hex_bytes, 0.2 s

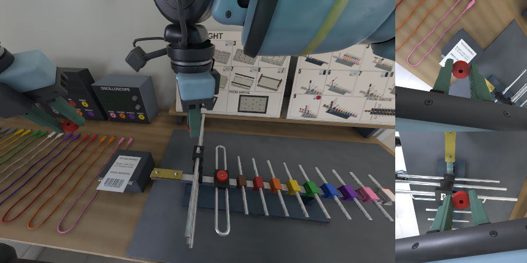R -9 184 223, 0 100 0, -19 0 98, 26. L -260 164 209, 0 95 31, 90 -13 41, 27. Base. Camera 427, 0 67 75, 100 0 0

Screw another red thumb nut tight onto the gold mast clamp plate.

99E8369C380680B753FFF800800800800800800FD9800800800
